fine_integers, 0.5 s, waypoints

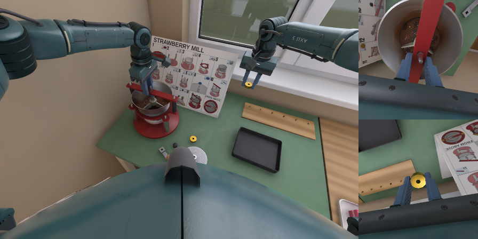R 608 -276 203, -1 -1 -100, 47 88 -1, 27. L 581 132 195, 0 1 -100, -92 39 1, 25. Base. Head 1 53. Camera 104 1 621, 61 1 -79, 1 -100 0
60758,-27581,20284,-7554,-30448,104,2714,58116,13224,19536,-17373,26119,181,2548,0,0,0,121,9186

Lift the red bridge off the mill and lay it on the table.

60754,-27580,20305,-7555,-30448,104,2081,58135,13284,29280,-17365,26122,181,1482,-14,0,0,123,9173
